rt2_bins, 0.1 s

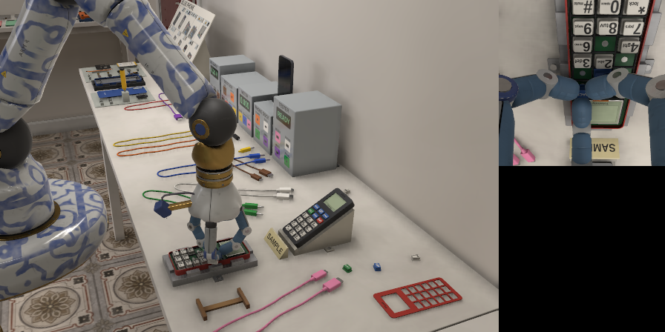R 392 -258 29, 0 -1 -100, 48 88 -1, 8, tips 0 -11 132, 11 6 133, -11 6 132. Base. Camera 188 -949 567, 32 83 -45, 93 -36 0

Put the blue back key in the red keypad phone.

0 128 128 128 128 128 128 255 128 127 129 129 128 129 126 129 130 128 128 128
